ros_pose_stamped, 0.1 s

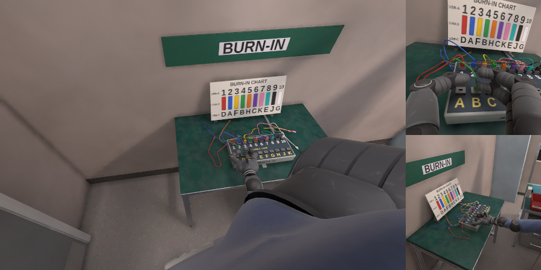R 479 -571 95, 79 -53 -31, -53 -84 8, 13, tips 0 -19 159, 15 17 160, -15 16 159. Base. Head -35 50. Camera 112 -48 953, 53 -37 -77, -57 -82 0
pose: {position: {x: 0.4789, y: -0.5707, z: 0.0950}, orientation: {x: 0.782, y: -0.202, z: 0.557, w: 0.193}}
gripper: {position: 0.0130}
thumb: {thumb_x: 0.0000, thumb_y: -0.0189, thumb_z: 0.1587}
index: {index_x: 0.0152, index_y: 0.0168, index_z: 0.1600}
middle: {middle_x: -0.0152, middle_y: 0.0164, middle_z: 0.1593}
base: {forward: 0.0000, left: 0.0000, turn_left: 0.000}
head: {pan: -0.610, tilt: 0.874}

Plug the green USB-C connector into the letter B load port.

pose: {position: {x: 0.4780, y: -0.5704, z: 0.0889}, orientation: {x: 0.783, y: -0.203, z: 0.555, w: 0.191}}
gripper: {position: 0.0132}
thumb: {thumb_x: 0.0000, thumb_y: -0.0191, thumb_z: 0.1588}
index: {index_x: 0.0152, index_y: 0.0160, index_z: 0.1599}
middle: {middle_x: -0.0152, middle_y: 0.0174, middle_z: 0.1613}
head: {pan: -0.607, tilt: 0.873}
